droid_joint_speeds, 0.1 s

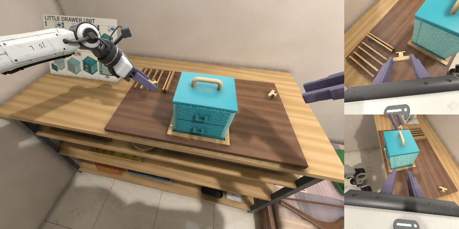R joints 48 100 -33 113 -50 66 -41, 418 -328 266, 40 58 -71, 82 -57 0, 34. L joints 95 34 -99 75 -68 50 -28, 636 80 134, 30 -53 -79, -88 -48 -1, 55. Torso joints 299. Base. Camera 149 -1 487, 67 -1 -74, -1 -100 0

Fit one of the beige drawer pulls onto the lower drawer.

[0.00, -0.01, 0.01, 0.00, -0.01, 0.00, 0.01, 0.74, 0.29, 0.60, -0.24, 1.32, -0.54, -0.36, 1.03, 0.65, 0.000, 0.000, 0.000, 0.00]
